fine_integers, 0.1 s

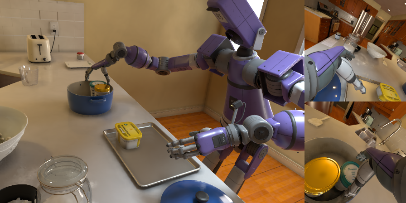R 567 -514 130, 4 -3 -100, 83 -56 5, 96, tips 15 -16 121, 21 110 122, 4 110 124, -12 111 120. L 524 239 193, 29 -81 -50, -94 -34 0, 96, tips 15 12 123, 21 -106 124, 4 -106 125, -13 -107 122. Camera 954 746 588, -48 -79 -39, -87 47 11
56745,-51364,13036,27348,14495,378,9600,1495,-1606,12070,2090,10997,12171,373,11034,12356,-1228,11095,11953,52410,23899,19270,18962,-13251,10901,9600,1505,1199,12309,2108,-10565,12424,398,-10619,12530,-1253,-10691,12154

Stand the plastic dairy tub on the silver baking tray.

56745,-51363,11836,27350,14486,381,9600,1495,-1666,12017,2088,11007,12239,368,11042,12356,-1237,11130,11935,52419,23920,19292,18962,-13248,10899,9600,1500,1198,12308,2112,-10565,12424,398,-10618,12530,-1257,-10691,12154
